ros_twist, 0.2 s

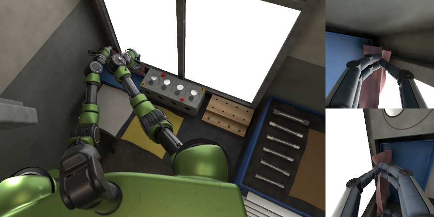R 797 -55 130, 31 -22 -93, -76 53 -38, 0, tips 0 -6 146, 12 7 148, -12 8 148. L 896 93 129, 64 -13 -76, 64 -45 62, 0, tips 0 5 145, 12 -6 146, -12 -5 146. Base. Camera -48 -148 1247, 44 0 -90, -15 -99 -7

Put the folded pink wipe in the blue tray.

right_twist: {linear: {x: -0.036, y: 0.024, z: -0.039}, angular: {x: -0.02, y: -0.03, z: 0.00}}
right_gripper: {position: 0.000}
right_thumb: {thumb_x: 0.000, thumb_y: 0.000, thumb_z: 0.000}
right_index: {index_x: 0.000, index_y: 0.000, index_z: 0.000}
right_middle: {middle_x: 0.000, middle_y: 0.000, middle_z: 0.000}
left_twist: {linear: {x: -0.033, y: 0.023, z: -0.035}, angular: {x: -0.03, y: -0.01, z: 0.00}}
left_gripper: {position: 0.000}
left_thumb: {thumb_x: 0.000, thumb_y: 0.000, thumb_z: 0.000}
left_index: {index_x: 0.000, index_y: 0.000, index_z: 0.000}
left_middle: {middle_x: 0.000, middle_y: 0.000, middle_z: 0.000}
cmd_vel: {linear: {x: 0.000, y: 0.000}, angular: {z: 0.00}}
